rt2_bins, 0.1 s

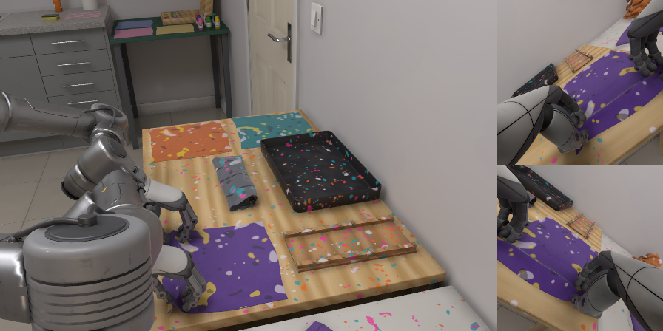R 494 -90 815, 2 1 -100, 100 -6 2, 16, tips 17 38 132, 25 69 134, 6 72 134, -11 69 131. L 502 91 815, 1 -2 -100, -100 6 -2, 18, tips 16 -37 133, 24 -69 134, 7 -72 134, -11 -69 132. Base. Camera 522 -700 1427, 17 85 -49, 97 -22 -4

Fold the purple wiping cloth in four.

0 129 128 128 128 128 128 255 129 132 126 128 125 128 128 127 128 128 128 128 129 128 128 128 128 128 255 128 125 127 128 130 128 128 129 128 128 129 128 128 128 128
